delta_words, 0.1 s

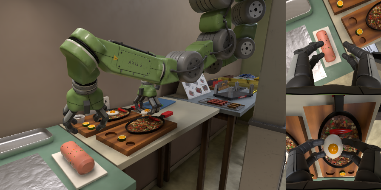R 24 294 832, 1 100 0, 74 0 -68, 39, tips 18 -28 131, 18 27 131, -18 27 131, -18 -27 131. L -172 216 509, -18 86 47, 93 0 36, 49, tips 18 33 147, 18 -33 147, -18 -33 147, -18 33 146. Base. Camera 365, 0 23 97, 100 -1 0

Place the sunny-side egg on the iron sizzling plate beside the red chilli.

R left 8 down 10 near 33 tipnear 1 ccw 2 close 15t500503499i500496499m500495499r500505498 L right 0 open 1t500500500i500500500m500500500r500500501 B500500500
